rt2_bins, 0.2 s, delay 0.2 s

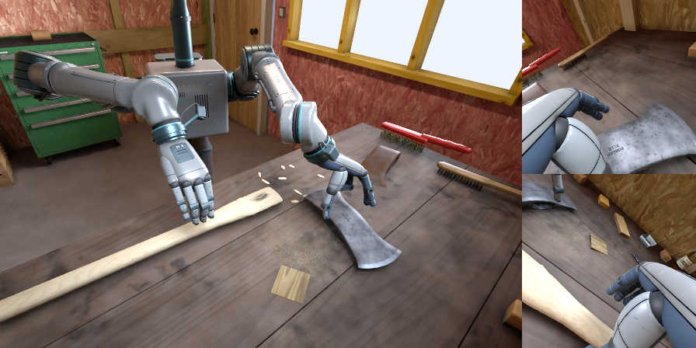R 620 -84 1047, 1 0 -100, 96 27 1, 72, tips 15 4 122, 21 91 122, 4 91 123, -12 92 120, -28 92 103. L 727 221 1035, 33 0 -94, 2 -100 1, 93, tips 15 10 122, 24 -104 119, 6 -105 123, -9 -31 78, -18 -32 71. Camera 1084 -144 1437, -76 33 -57, 37 93 4

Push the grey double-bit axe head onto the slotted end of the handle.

0 128 129 112 128 128 128 57 128 128 128 128 128 128 128 128 128 128 128 128 128 128 128 128 128 116 128 128 128 14 128 127 128 128 128 128 128 129 128 128 128 128 128 128 127
